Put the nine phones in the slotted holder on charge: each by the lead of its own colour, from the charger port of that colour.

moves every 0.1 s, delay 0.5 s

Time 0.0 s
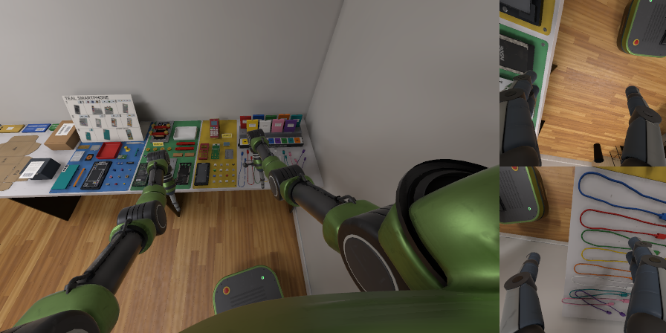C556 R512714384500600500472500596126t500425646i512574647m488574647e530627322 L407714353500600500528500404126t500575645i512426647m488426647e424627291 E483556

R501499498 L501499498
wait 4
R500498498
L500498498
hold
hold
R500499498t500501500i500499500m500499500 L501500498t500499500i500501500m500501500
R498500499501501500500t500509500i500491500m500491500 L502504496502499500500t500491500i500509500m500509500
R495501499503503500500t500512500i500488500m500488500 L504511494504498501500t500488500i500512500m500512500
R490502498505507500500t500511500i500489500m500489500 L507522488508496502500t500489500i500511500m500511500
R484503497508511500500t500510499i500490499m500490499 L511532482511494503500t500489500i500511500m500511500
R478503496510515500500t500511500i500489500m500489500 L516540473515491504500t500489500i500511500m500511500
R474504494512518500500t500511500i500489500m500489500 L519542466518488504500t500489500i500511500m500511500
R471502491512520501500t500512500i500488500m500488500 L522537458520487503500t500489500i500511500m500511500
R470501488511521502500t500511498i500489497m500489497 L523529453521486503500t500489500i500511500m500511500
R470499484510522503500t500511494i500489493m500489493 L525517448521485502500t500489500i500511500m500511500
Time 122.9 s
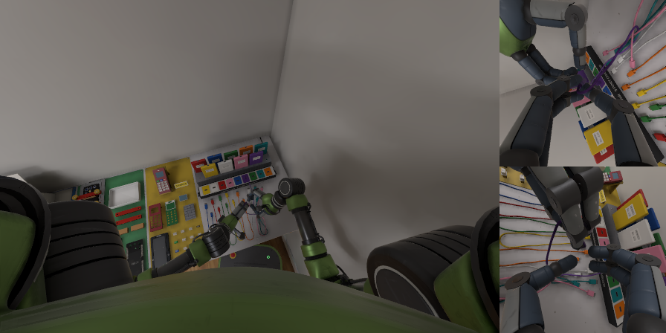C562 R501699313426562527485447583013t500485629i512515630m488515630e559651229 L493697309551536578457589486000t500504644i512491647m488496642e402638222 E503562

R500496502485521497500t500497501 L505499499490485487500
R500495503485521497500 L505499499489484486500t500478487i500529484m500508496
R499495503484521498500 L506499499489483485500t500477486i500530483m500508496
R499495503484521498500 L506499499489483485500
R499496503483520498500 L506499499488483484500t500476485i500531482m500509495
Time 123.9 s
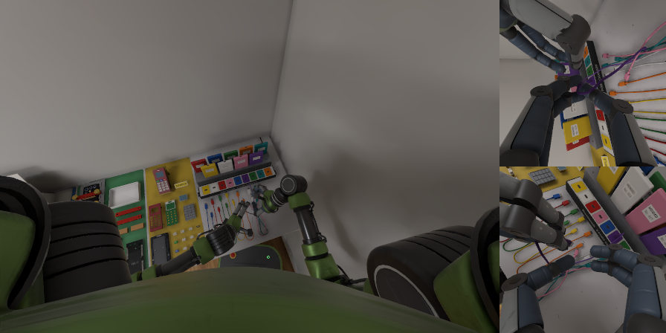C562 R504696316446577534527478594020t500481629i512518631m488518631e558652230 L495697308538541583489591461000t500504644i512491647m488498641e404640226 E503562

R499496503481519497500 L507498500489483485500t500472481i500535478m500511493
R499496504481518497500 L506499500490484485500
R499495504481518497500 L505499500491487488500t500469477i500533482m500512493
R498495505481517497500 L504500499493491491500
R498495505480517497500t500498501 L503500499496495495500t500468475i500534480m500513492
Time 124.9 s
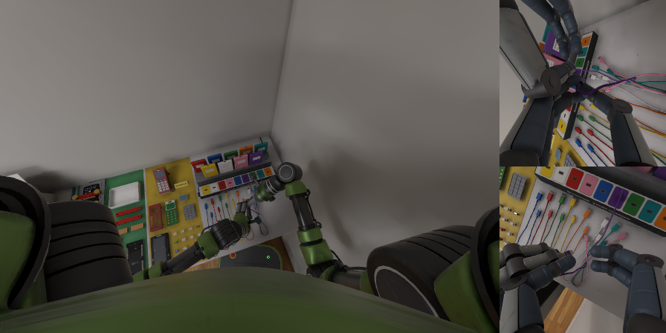C562 R504693318466593512568516571019t500482629i512518631m488518631e556653241 L498696308521554582539572443000t500501643i512490648m488499641e408642226 E503562

R501497503478514496500t500501500
R500497504478514495500
R500497503477513495500
R500497504477513495500
R500497504477512496500
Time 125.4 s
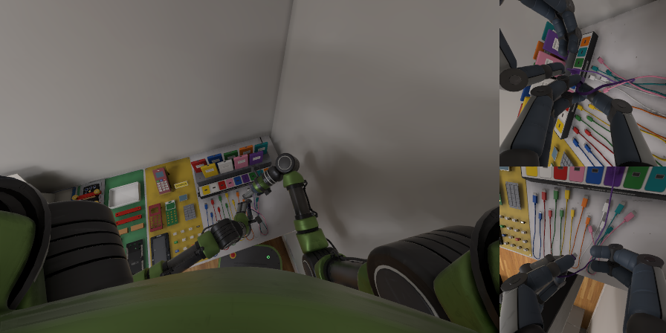C562 R504692320471595492583529548020t500480630i512518631m488518631e554653249 L498696308521554582540572443000t500501643i512490648m488499641e408642226 E503562

R501498503477511496500
R501498503477511496500
R501499503477510495500
R500500501478509495500
R499502499480508495500
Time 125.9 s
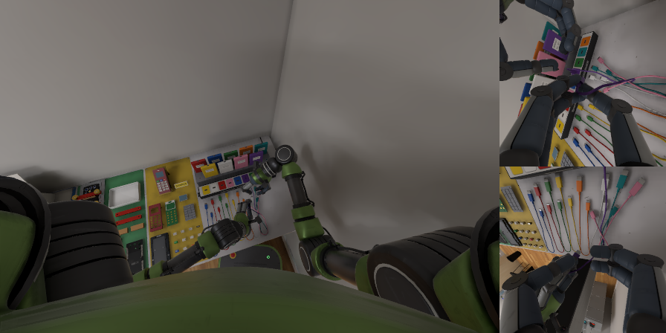C562 R504691321474591468591534523020t500481630i512518631m488518631e552652258 L498696308521554582540572443000t500501643i512490648m488499641e408642226 E503562

R497508494485506497500
R495512489490504498500
R495514487 L501499498
R496512488
R497508492
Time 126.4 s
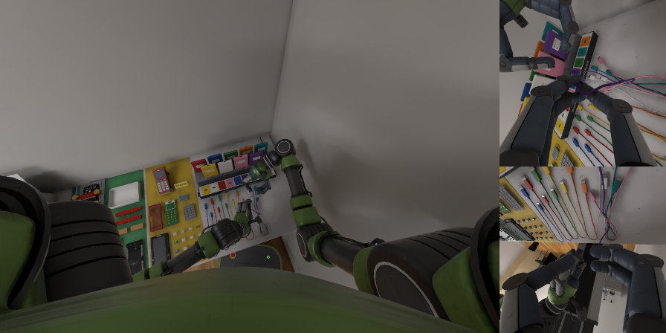C562 R504691321473579445595532500020t500481630i512518631m488518631e551650267 L498696308521554582540572443000t500501643i512490648m488499641e408642226 E503562

hold
hold
hold
hold
R502499502t500503500i500497500m500497500
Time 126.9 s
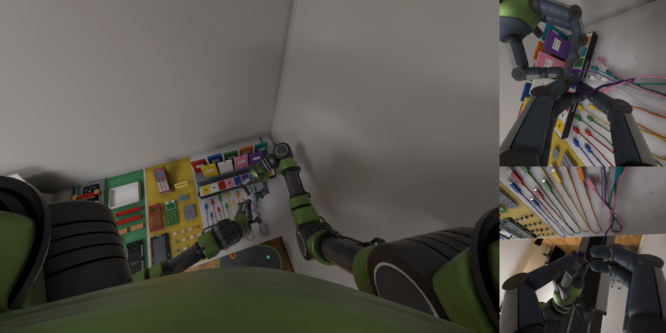C562 R502695318472575439595531494020t500481630i512518631m488518631e551650266 L498696308521554582540572443000t500501643i512490648m488499641e408642226 E503562

R504498506t500502499i500498499m500498499
R509498510503499499500t500503500i500497500m500497500
R515500511506498498500t500502499m500499499
R523504506512496496500t500501500m500499500
R528509499517494495500t500502499m500499499 L500499500500499500500
R532513493520493494500t500500501m500500501 L502497504499497499500
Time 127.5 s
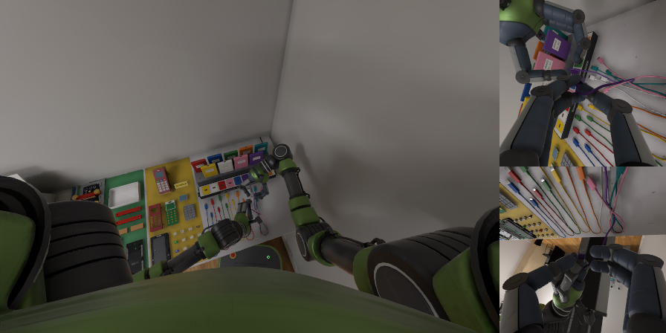C562 R502696318472575440595531494016t500483629i512516630m488516631e551650267 L498696308521554582540572443000t500501643i512490648m488499641e408642226 E503562

R534515490522492493500 L503494509498494499500
R535515489523492493500m500500501 L506490519496489498500
R535516489523492493500 L509486529494484497500
R535516489523492493500 L511483537492480496500
R535517489523492493500 L512481541491478495500
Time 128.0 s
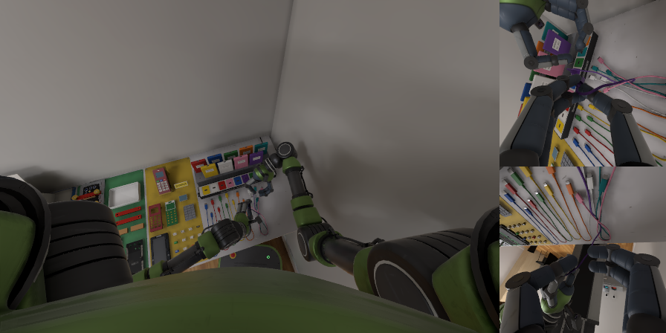C562 R510698320479584450596526503013t500485629i512515631m488515630e552651263 L498696308520554582540572443000t500501643i512490648m488499641e408642226 E503562

R534517489522492493500 L512481542491476495500
R532516489521492493500 L511480543491476495500
R527512491517493494500 L511480543491476495500
R520508493513495495500 L511479543491476495500
R512505496508497497500 L511480543491476495500
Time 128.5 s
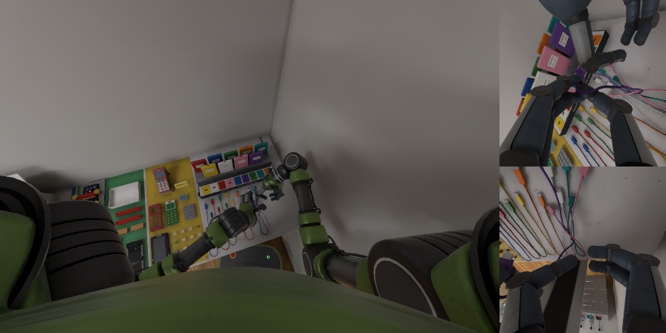C562 R524705318491597477597514519013t500484630i512515631m488515631e555653248 L501691320506560580554565447000t500501643i512490648m488499641e420648231 E503562

L511479544491476496500
L511480545491477496500
L510481547490478495500
L508485551487482495500
L506489555484486494500
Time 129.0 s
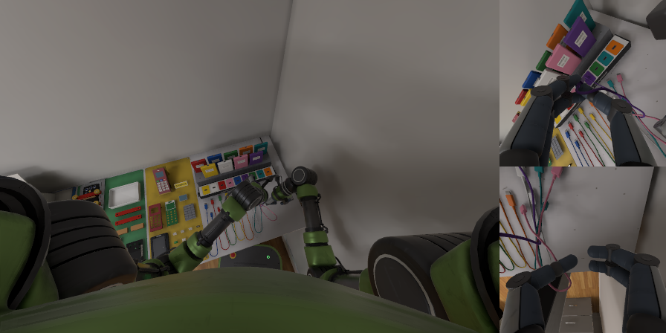C562 R534709315499600498596501529013t500484630i512515631m488515631e555652235 L505684336486569571573555460000t500501643i512490648m488499641e439652245 E503562

L503495559482492494500
L501500559481496494500
R499499499 L499508550482499494500
L497514537485500494500
L497516522489500495500
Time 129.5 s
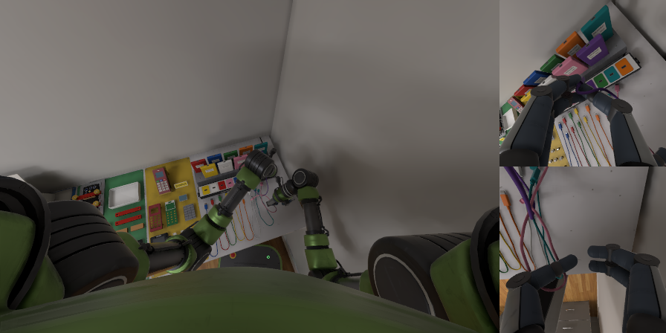C562 R534710315500600499595500530013t500484630i512515631m488515631e555652234 L509679354474580553585545474000t500501643i512490648m488499641e456651265 E503562

L497514512493500497500
hold
L499504501
hold
hold
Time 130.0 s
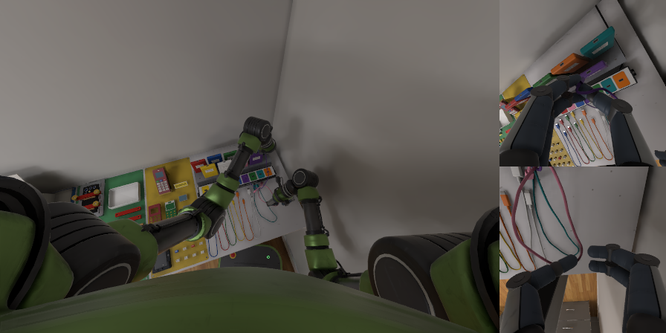C562 R534710314500600499595500530013t500484630i512515631m488515631e555652233 L509682372478592533589532468000t500501642i512490648m488499641e464643285 E503562

hold
hold
hold
hold
L499499498
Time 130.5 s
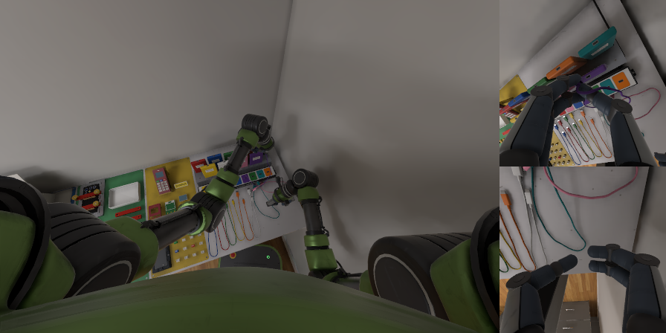C562 R534710315500600499595500530013t500484630i512515631m488515631e555652234 L509685373479593530589530467000t500500642i512489649m488499641e465642288 E503562

hold
hold
hold
hold
hold
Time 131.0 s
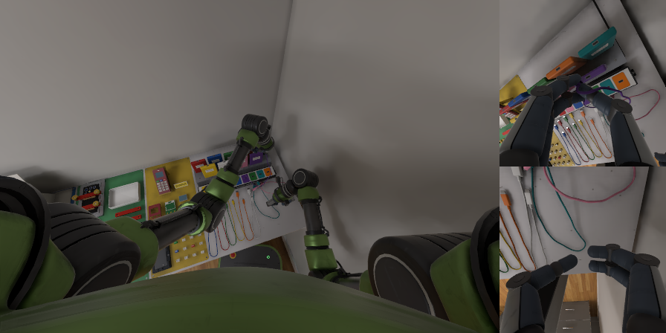C562 R534710315500600499595500530013t500484630i512515631m488515631e555652234 L509685373479593530589530467000t500500642i512489649m488499641e465642287 E503562

hold
hold
hold
L498499500497503497500
L498499502494506495500
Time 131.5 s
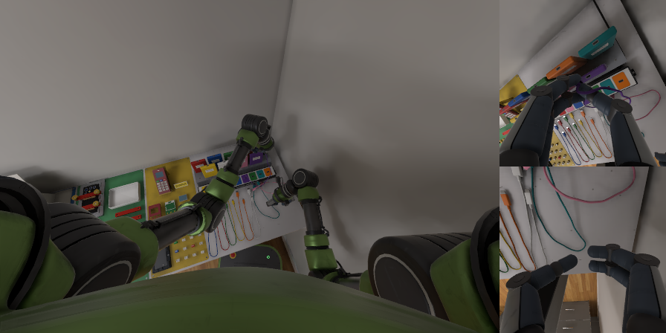C562 R534710315500600499595500530013t500484630i512515631m488515631e555652234 L509685373479593530589530467000t500500642i512489649m488499641e464642287 E503562

L496500503490510492500
L495500504488512491500
L495501504488513491500
L496500504490511492500
L497500502493508494500
hold
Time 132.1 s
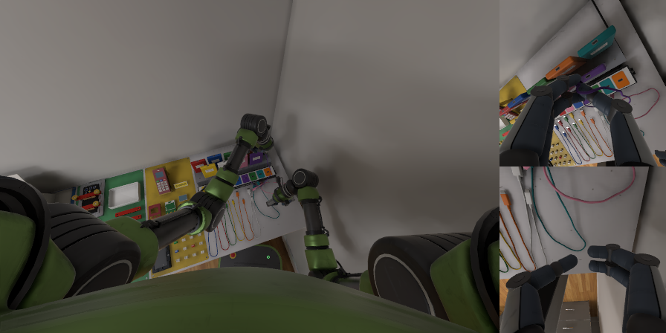C562 R534710315500600499595500530013t500484630i512515631m488515631e555652234 L509685374483595527589527463000t500500642i512489649m488499641e464642290 E503562

hold
hold
hold
L502503497
L505507495
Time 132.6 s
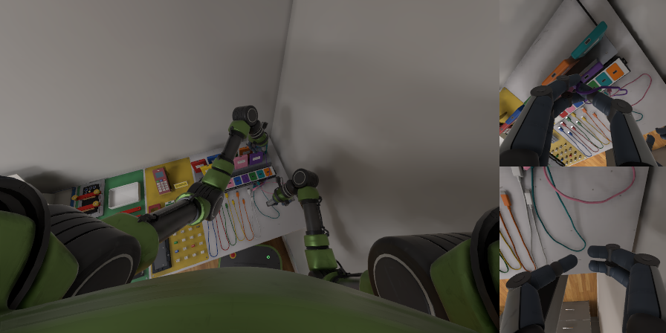C562 R534710314500600499595500530013t500484630i512515631m488515631e555652233 L508685375496599516585512448000t500500642i512489649m488499641e463638296 E503562

L505509494
L503509496
L501507497
L500506498
L500506499
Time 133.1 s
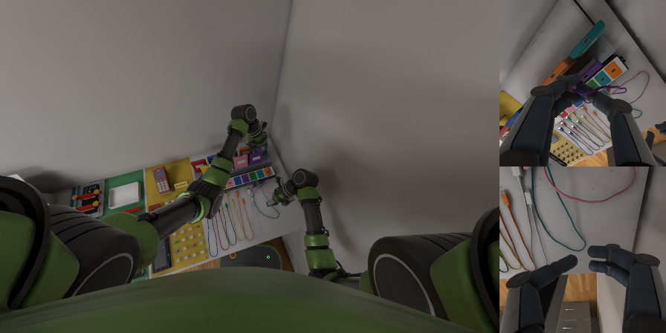C562 R534710314500600499595500530013t500484630i512515631m488515631e555652234 L508686375497599515584511447000t500500642i512489649m488499641e463638296 E503562

L499508499
L499511499
L498514499
L498516499t500472479
L497518499
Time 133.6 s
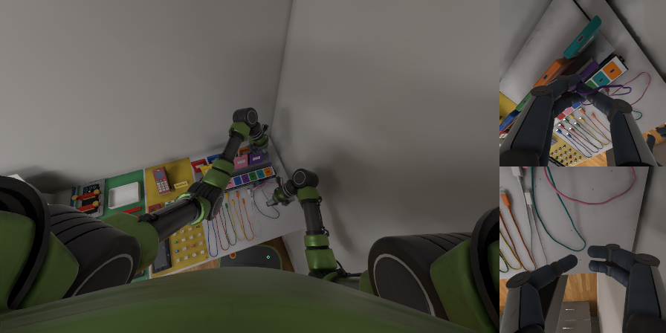C562 R534710314500600499595500530013t500484630i512515631m488515631e555652234 L509689374497599515584511447000t500500642i512489649m488499640e463639295 E503562

L497516499
L497516498
hold
hold
L497514498498500501500
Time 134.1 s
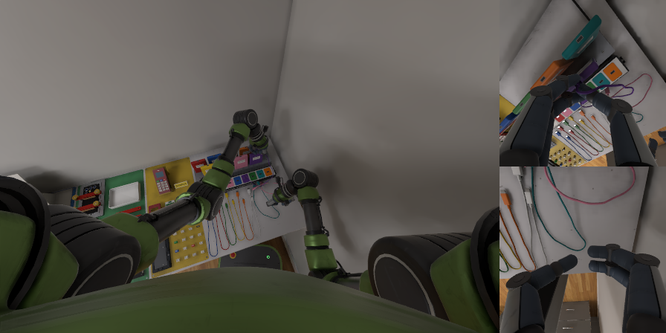C562 R534710315500600500595500530013t500484630i512515631m488515631e555652235 L509691375497599516584511447000t500499641i512488649m488499640e463639296 E503562

hold
hold
hold
L497507498
L498502499
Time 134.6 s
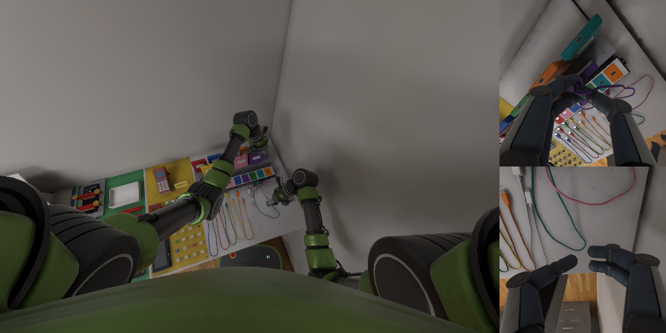C562 R534710315500600500595500530013t500484630i512515631m488515631e555652235 L509692376497599517584511447000t500498640i512487649m488499640e463639296 E503562

L498498499
L499495499
L499494498
L500494498
L500494498
hold
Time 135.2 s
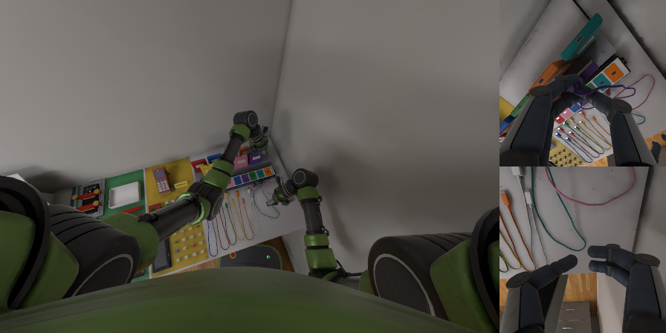C562 R534710315500600499595500530013t500484630i512515631m488515631e555652234 L509692375496599516584512447000t500498640i512488649m488499640e463639296 E503562

hold
hold
hold
L500501499
L499503499t500479485i500530485m500510495
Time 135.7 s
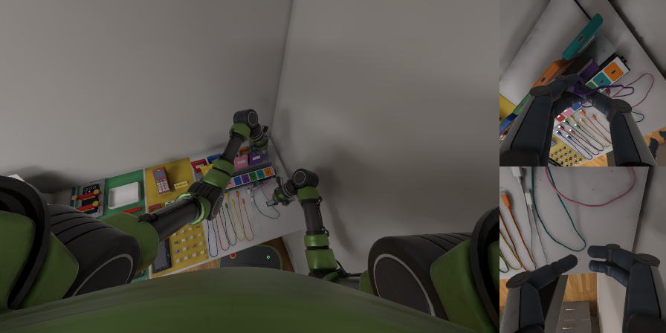C562 R534710314500600499595500530013t500484630i512515631m488515631e555652233 L509690374496599515584511447000t500498641i512488649m488499640e463639295 E503562

L497502500t500492495i500511496m500503498
L495501501t500501500i500499500m500499500
L495499502t500502500i500498500m500498500
L496498501t500503500i500497499m500498500
L497497500t500503499i500496499m500496500
L498495500t500506501i500496499m500494503
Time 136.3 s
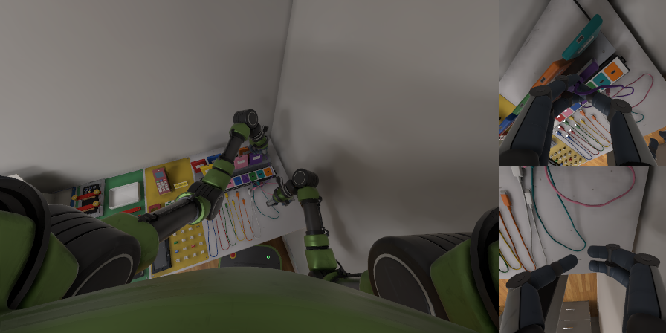C562 R534710314500600499595500530013t500484630i512515631m488515631e555652233 L509691374496599515584511447000t500499641i512487649m488499640e463639295 E503562

L499491500t500515503i500493498m500484505
L499485499501500500500t500516504i500496499m500484506
L500475498505500501500i500498499m500489504
L500463496510500503500t500507501i500499499m500494502
L500452495517500505500t500508501i500495499m500493501
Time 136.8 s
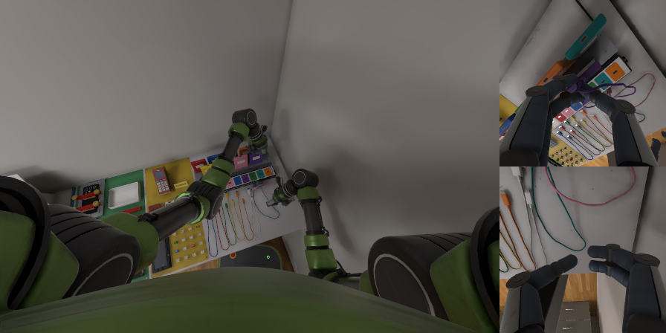C562 R534710315500600499595500530013t500484630i512515631m488515631e555652234 L508691375496599515584511447000t500504641i512483649m488496640e463639296 E503562

L499445493522500508500t500507501
L500442490526500509500i500496500
L501445484528500510500t500499500i500501500m500500501
L505456469529500509500t500490497i500508498m500507498
L510469452528500509500t500497500i500503500m500503500
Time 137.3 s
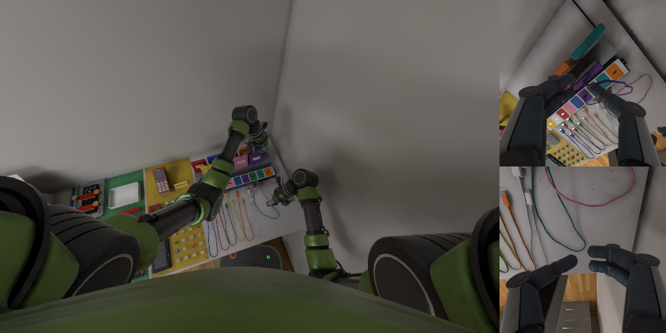C562 R534710314500600499595500530013t500484630i512515631m488515631e555652233 L508681375494597523584517448024t500521645i512479647m488480646e463640293 E503562

L514483432527500508500t500489497i500508498m500508498
L516494419526500508500t500503501i500499501m500499501
L512506416523501505500
L504517420518503501500
L490531432512506494500
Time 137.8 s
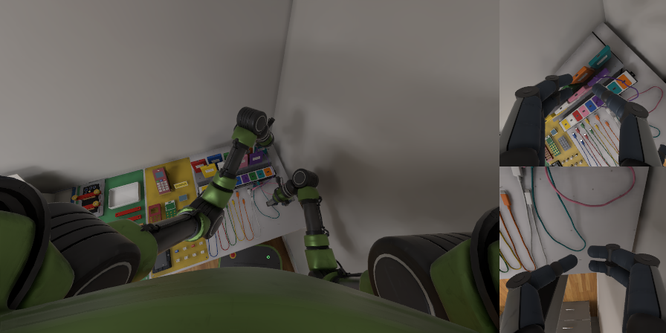C562 R534710314500600499595501530013t500484630i512515631m488515631e555652234 L509662368484581556580544459022t500519644i512480646m488480646e462646278 E503562

L477543443506508488500
L467552452501510484500
L462556456498511482500
L460558457497512481500
L460558457498512481500
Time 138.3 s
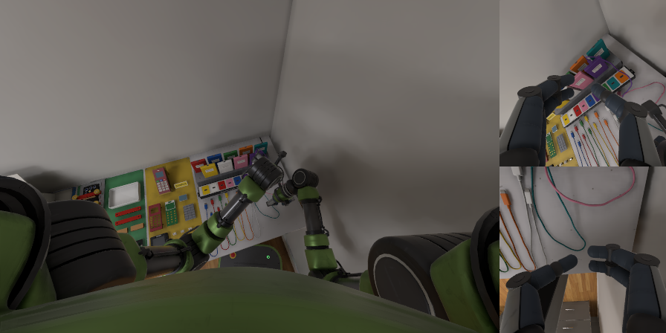C562 R534710315500600499595501530013t500484630i512515631m488515631e555652235 L512664339482562577577557472025t500522645i512479646m488480646e447653252 E503562

L461559458498512481500
L463557461498511482500
L470551472498509484500
L480543485499506487500
L491531497500504492500
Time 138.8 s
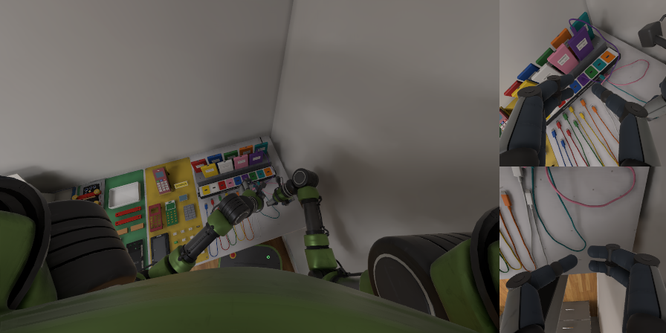C562 R535710315500600499596500530013t500484630i512515631m488515631e556652234 L500685322508564577583539459025t500522645i512479646m488480646e421646226 E503562

L499520505
L502510506
hold
L500502501
hold
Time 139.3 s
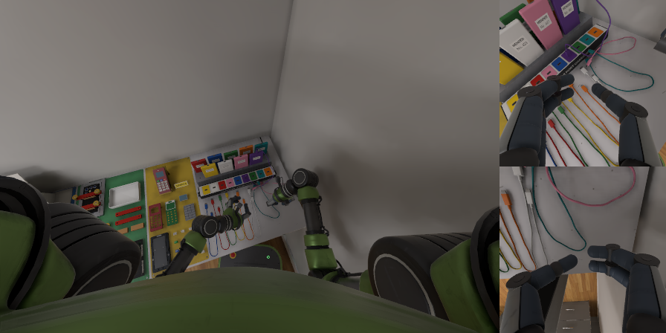C562 R535710315500600499595500530013t500484630i512515631m488515631e555652235 L490705313528562573583521449026t500522645i512479646m488480646e424640207 E503562

hold
hold
hold
hold
L501500500
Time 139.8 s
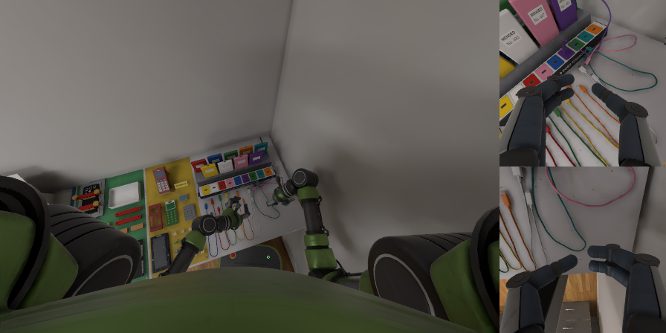C562 R535710315500600499595500530013t500484630i512515631m488515631e555652234 L490707314530562573583521448026t500522645i512479646m488480646e427641207 E503562

hold
L501500500
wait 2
R497502505500497500500t500492500i500508500m500508500
R493504511500494500500t500489500i500511500m500511500
R487508521501488500500
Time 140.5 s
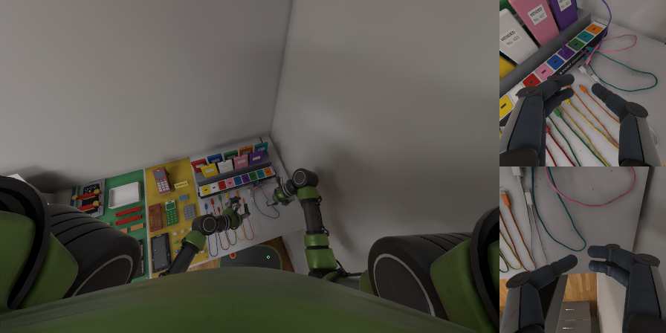C562 R535710315500600499595500530013t500484630i512515631m488515631e555652235 L490707314530562573583521448026t500522645i512479646m488480646e427641208 E503562

R483511528501484500500
R479513534501481500500
R478514536500481500500
R481516531500483500500
R486519523500487500500
R491523513
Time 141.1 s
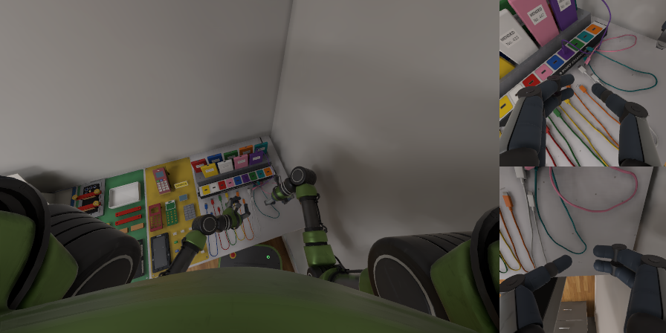C562 R532711319500600500593500537033t500475630i512524631m488524631e555653241 L490707314530562573583521448026t500522645i512479646m488480646e426641208 E503562

R496525506
R499527501
R500527500
R500524499
R500519499
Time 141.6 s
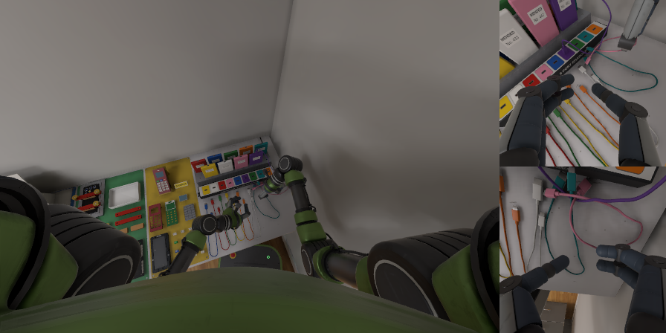C562 R525718330500600500583500556035t500473630i512526631m488526631e553652257 L490707314530562573583521448026t500522645i512479646m488480646e427641208 E503562

hold
hold
hold
Rt500505500i500496500m500495500
Ri500495500
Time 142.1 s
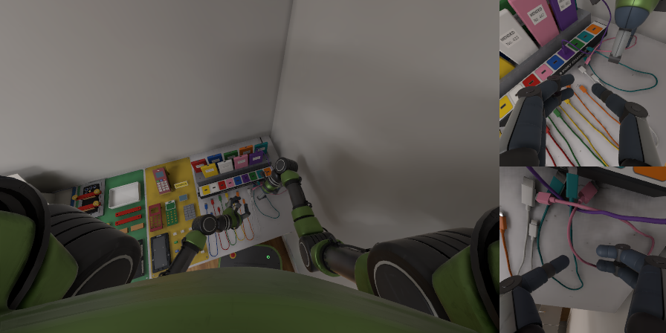C562 R525728332500600500582500558035t500473630i512526631m488526631e552651260 L490707314530562573583521448026t500522645i512479646m488480646e427641208 E503562

Rt500506500i500495500m500495500
Rt500506500i500495500m500495500
Rt500506500i500495500m500495500
Rt500506500i500495500m500495500
Rt500506500i500495500m500495500
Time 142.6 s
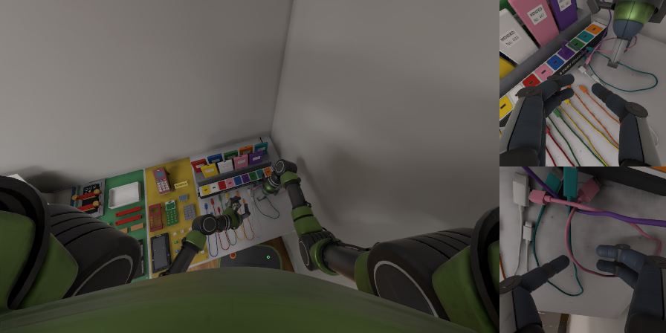C562 R525730332500600500582500558032t500475630i512524631m488524631e552651260 L490707314530562573583521448026t500522645i512479646m488480646e427641208 E503562

Rt500506500i500495500m500495500
Rt500506500i500495500m500495500
Rt500506500i500495500m500494500
Rt500506500i500495500m500494500
Rt500506499i500495500m500494499
